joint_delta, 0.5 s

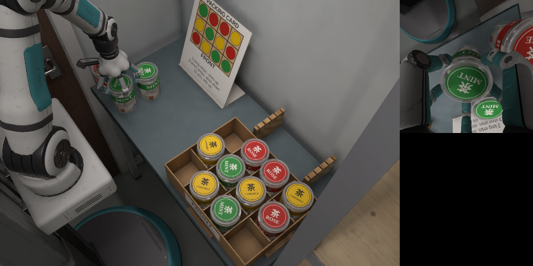R joints -41 22 127 0 31 31, 372 272 160, 0 0 -100, 99 16 0, 84, tips 0 -49 147, 48 -15 147, 29 41 147, -29 40 147, -47 -15 146. Torso joints 799. Base. Camera 121 -552 1155, 30 43 -85, 80 -60 -2

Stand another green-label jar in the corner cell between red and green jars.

R622375597501529382484t500513497i484505496m490486496r510486496l516506496 B500500500
